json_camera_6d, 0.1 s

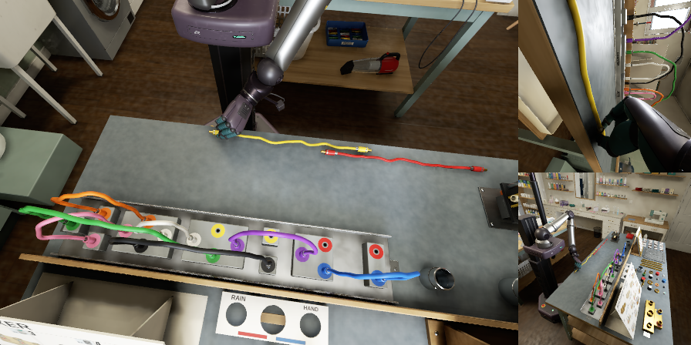R -124 -130 753, -75 25 61, -10 87 -48, 2, tips 15 35 124, 16 59 125, 7 45 63, -10 41 57, -21 41 52. Base. Camera 1506, 1 -42 -91
{"arm": {"position": [-0.124, -0.130, 0.753], "rotation": [0.656, 0.415, 0.631, -0.096, 0.875, -0.475], "gripper": 0.002, "thumb": [0.015, 0.035, 0.124], "index": [0.016, 0.059, 0.125], "middle": [0.007, 0.045, 0.063], "ring": [-0.010, 0.041, 0.057], "little": [-0.021, 0.041, 0.052]}, "base": [0.000, 0.000, 0.000]}

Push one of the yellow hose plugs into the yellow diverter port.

{"arm": {"position": [-0.117, -0.137, 0.749], "rotation": [0.655, 0.415, 0.631, -0.095, 0.874, -0.476], "gripper": 0.000, "thumb": [0.018, 0.059, 0.114], "index": [0.020, 0.033, 0.114], "middle": [0.007, 0.045, 0.063], "ring": [-0.011, 0.042, 0.056], "little": [-0.021, 0.041, 0.051]}, "base": [0.000, 0.000, 0.000]}
